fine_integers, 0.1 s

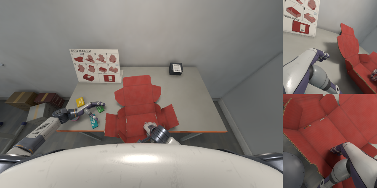R 249 -50 818, -22 -9 -97, 89 38 -24, 96, tips 15 -13 123, 21 104 125, 4 106 125, -13 107 121, -28 104 103. L 399 298 864, -19 -88 -43, -98 22 -2, 96, tips 15 13 123, 21 -105 124, 4 -106 125, -12 -107 122, -28 -105 102. Base. Head 0 56. Camera 121 0 1496, 56 0 -83, 0 -100 0
24881,-4998,81801,-16444,-24941,2979,9600,1527,-1291,12263,2141,10419,12476,405,10622,12527,-1267,10666,12150,-2816,10358,10268,39891,29763,86358,13205,-16687,8609,9600,1509,1256,12286,2095,-10545,12429,397,-10618,12502,-1241,-10695,12186,-2801,-10482,10193,0,0,0,-5,9760

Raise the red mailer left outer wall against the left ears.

25883,-4896,80800,-16454,-24945,2942,9600,1521,-1201,12219,2155,10608,12455,403,10629,12522,-1275,10690,12110,-2845,10515,10233,43102,28277,84771,12572,-16946,8314,9600,1488,1263,12317,2088,-10558,12452,392,-10613,12500,-1235,-10689,12190,-2801,-10544,10172,-2,7,-2,-20,9759
